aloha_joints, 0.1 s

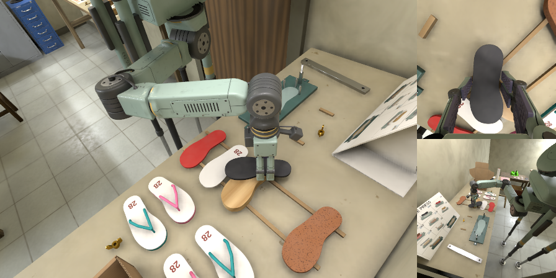R joints 73 98 -83 110 -81 93 -6, 672 -140 51, 1 0 -100, 68 -73 1, 59. Torso joints 617. Base. Camera 917 -437 632, -57 33 -76, 66 74 -17
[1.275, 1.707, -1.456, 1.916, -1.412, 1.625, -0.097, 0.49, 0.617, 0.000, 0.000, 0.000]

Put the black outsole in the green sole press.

[1.273, 1.718, -1.440, 1.908, -1.389, 1.638, -0.099, 0.44, 0.617, 0.000, 0.000, 0.000]
